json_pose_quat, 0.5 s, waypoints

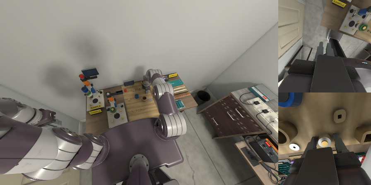R 537 -249 19, -1 0 -100, 100 0 -1, 60. L 232 371 417, 0 0 -100, 14 -99 0, 13. Base. Camera 8 -18 925, 50 -14 -86, -27 -96 0
{"right": {"position": [0.537, -0.249, 0.019], "rotation": [0.001, -0.707, -0.707, 0.003], "gripper": 0.060}, "left": {"position": [0.232, 0.371, 0.417], "rotation": [0.001, 0.998, 0.070, 0.002], "gripper": 0.013}, "base": [0.000, 0.000, 0.000]}

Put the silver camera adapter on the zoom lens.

{"right": {"rotation": [0.006, -0.707, -0.707, 0.001], "gripper": 0.029}, "left": {"position": [0.231, 0.372, 0.416], "rotation": [0.001, 0.998, 0.068, 0.003]}}
